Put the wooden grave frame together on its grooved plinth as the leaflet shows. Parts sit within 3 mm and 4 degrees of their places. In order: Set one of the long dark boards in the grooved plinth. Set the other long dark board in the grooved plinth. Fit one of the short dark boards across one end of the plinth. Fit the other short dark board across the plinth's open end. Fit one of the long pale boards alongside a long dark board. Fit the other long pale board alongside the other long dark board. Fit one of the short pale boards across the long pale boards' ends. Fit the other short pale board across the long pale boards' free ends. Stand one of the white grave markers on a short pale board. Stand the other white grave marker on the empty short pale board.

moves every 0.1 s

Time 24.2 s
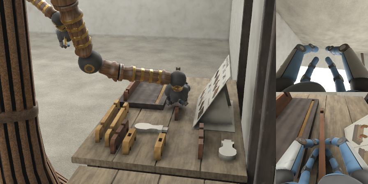C519 R553671714510561579565556448029t500476679i525500679m500525679r475500679e446603647 L393617838509561579436564458041t500530679i530500678m500470679r470500679e309508803

Rt500500499i497500498m500496497r503500497
Rt500504495i490498493m499489492r509501492
R500500500t500509492i483497488m498482487r516502488
R500497500t500510493
R499489501t500509495m496486492r514504493
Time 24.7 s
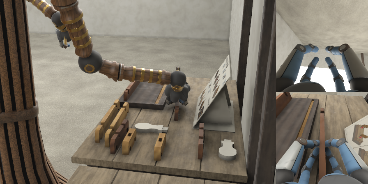C519 R553671714510561578565556448022t500479676i521503677m503520676r480497676e446603647 L393618838509561579435564458041t500530679i530500678m500470679r470500679e309508803

R496480505i487494492r513506493
R491473517500501500500i487493493
R485471529500502500500i487492493m494487493r513507493e484497513
R481476539500502500500
R479484545500503500500
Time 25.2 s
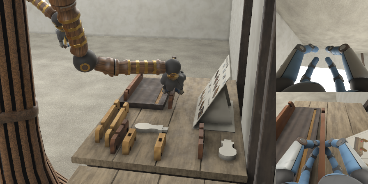C519 R548659727512562578563556446021t500479676i521503676m502520676r480497676e438602651 L393617838509561579436564458041t500530679i530500678m500470679r470500679e309508803

R479490547500503500500i487491492m493488493r513508493
R479493546501503500500
R479499541501504500500i487489492r513509493
R480506533500504500500
R487510520i487488493m492488494r513510493
